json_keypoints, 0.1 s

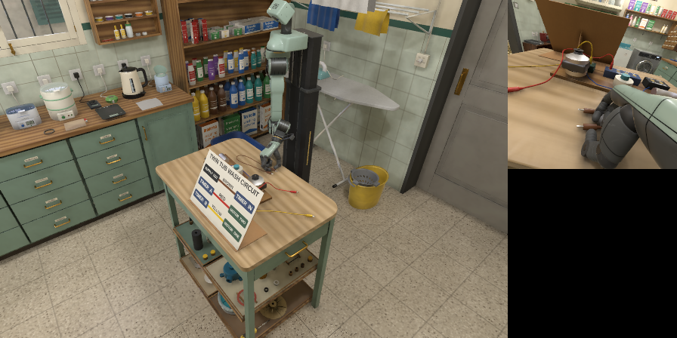R 341 401 -2, 4 40 -92, 100 2 5, 8, tips 23 37 128, 24 76 130, 8 52 90, -13 49 80. Base. Camera 1126 1675 1077, -38 -72 -58, -88 47 -1
{"arm": {"points": [336.9, 353.2, 108.6, 327.1, 400.6, -2.2, 355.3, 401.1, -0.8], "thumb": [22.6, 36.9, 128.2], "index": [23.5, 76.2, 130.2], "middle": [8.1, 52.5, 89.7], "ring": [-13.4, 48.5, 79.6]}, "base": [0.0, 0.0, 0.000]}

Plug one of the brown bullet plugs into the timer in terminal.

{"arm": {"points": [337.9, 354.3, 104.4, 329.5, 401.3, -6.4, 354.0, 401.8, -5.3], "thumb": [22.1, 39.9, 128.6], "index": [24.0, 72.2, 130.8], "middle": [8.0, 52.6, 89.9], "ring": [-13.4, 48.5, 79.7]}, "base": [0.1, 0.0, 0.000]}
